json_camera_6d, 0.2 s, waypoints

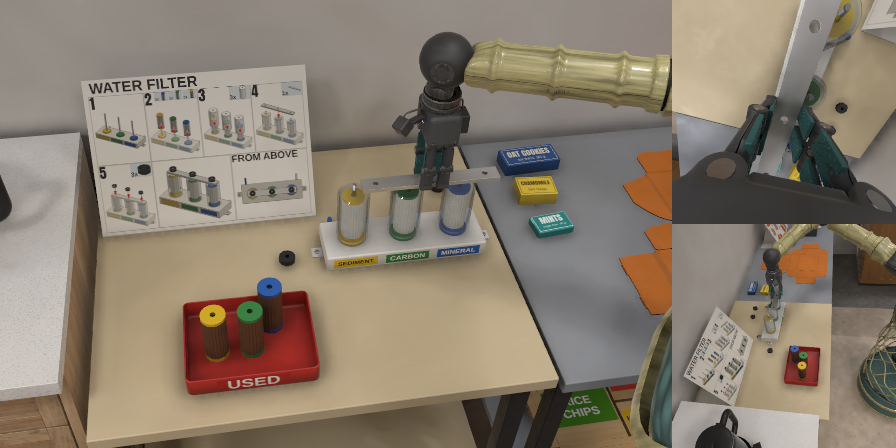R 169 -91 1432, -2 72 69, -17 -68 71, 30. Camera 1132, 2 -72 -70
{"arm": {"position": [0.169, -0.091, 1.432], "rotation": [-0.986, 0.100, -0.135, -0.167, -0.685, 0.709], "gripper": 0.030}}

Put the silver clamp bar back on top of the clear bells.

{"arm": {"position": [0.152, -0.098, 1.440], "rotation": [-0.986, 0.100, -0.135, -0.167, -0.686, 0.709], "gripper": 0.019}}
